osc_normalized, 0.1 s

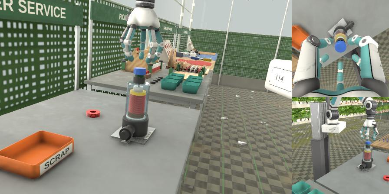R 472 -319 274, 0 0 -100, -89 45 0, 73, tips 0 -45 147, 42 -14 147, 26 36 147, -26 36 147, -42 -14 147. Base. Camera 545 454 353, -13 -96 -27, -99 11 9

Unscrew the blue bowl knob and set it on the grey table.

[-0.004, -0.001, -0.037, 0.000, 0.000, 0.000, 0.20, 0.000, 0.000, 0.000, 0.000, 0.000, 0.000, 0.000, 0.000, 0.000, 0.000, 0.000, 0.000, 0.000, 0.000, 0.000, 0.000, 0.000, 0.000]
